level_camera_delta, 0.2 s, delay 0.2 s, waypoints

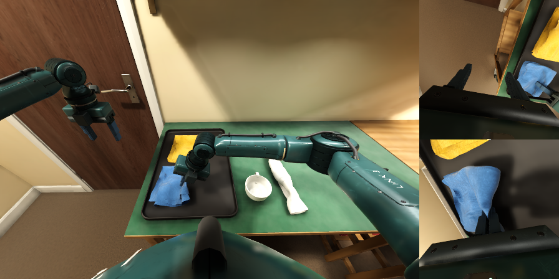R -95 475 289, -40 92 -1, 92 40 -1, 4. L -360 324 377, -1 100 0, 100 1 -1, 75. Base. Head 0 42. Camera 1309, 0 67 74, 100 0 0

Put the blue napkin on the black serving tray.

R506505500500500503496 L500500500500500500500 B500500500 E501500
